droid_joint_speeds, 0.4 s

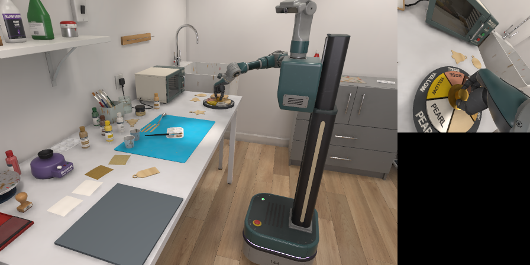R joints 84 77 -94 119 -134 73 -100, 506 -335 49, 1 -1 -100, 87 -49 1, 13, tips 15 27 124, 15 66 125, 7 45 63, -10 43 56, -22 42 51. Torso joints 555. Base. Camera 35 1285 554, 32 -85 -41, -93 -36 1

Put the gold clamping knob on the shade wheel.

[-0.06, -0.40, 0.10, -0.17, 0.06, 0.95, 1.18, 1.00, 0.000, 0.000, 0.000, 0.000, 0.000, 0.000, 0.000, 0.000, 0.000, 0.000, 0.000, 0.000, 0.000, 0.000, 0.000, 0.000, 0.000, 0.000, 0.000]
